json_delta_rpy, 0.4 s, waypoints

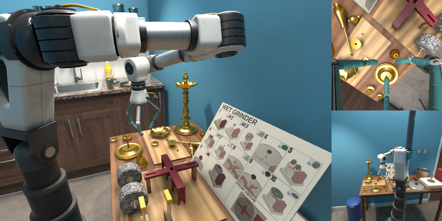R 338 -198 139, 0 0 -100, -74 67 0, 58, tips 0 -36 181, 30 17 181, -31 18 181. Base. Camera -297 -559 509, 87 34 -35, 34 -94 -5

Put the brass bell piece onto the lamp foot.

{"arm": {"position": {"x": -43.9, "y": 1.6, "z": -114.9}, "rotation": {"roll": -0.1, "pitch": 0.0, "yaw": 21.6}, "thumb": {"thumb_x": 0.0, "thumb_y": 0.0, "thumb_z": -0.1}, "index": {"index_x": 0.1, "index_y": 0.0, "index_z": -0.1}, "middle": {"middle_x": -0.1, "middle_y": 0.0, "middle_z": -0.1}}, "base": {"forward": 0.0, "left": 0.1, "turn_left": 0.0}}
